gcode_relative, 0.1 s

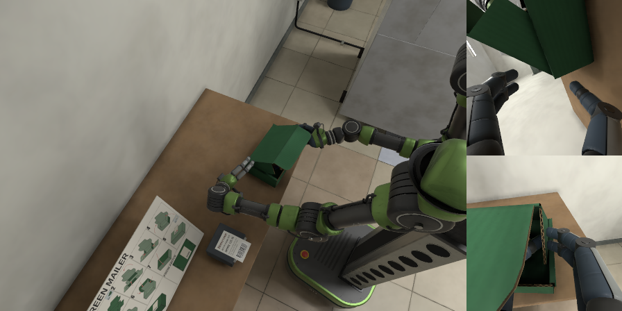R 482 -105 909, 94 10 -34, 10 -99 0, 0, tips 0 -6 143, 12 10 146, -12 9 145. L 572 143 899, -2 -99 -17, 46 14 -88, 82, tips 0 50 145, 12 -49 147, -12 -49 146. Base. Camera 254 632 2043, 29 -38 -88, -81 -58 -1

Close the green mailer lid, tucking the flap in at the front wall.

T2 G91 G1 X-0.1 Y-14.2 Z0.0 A0.3 B-0.3 C0.0 S81.8
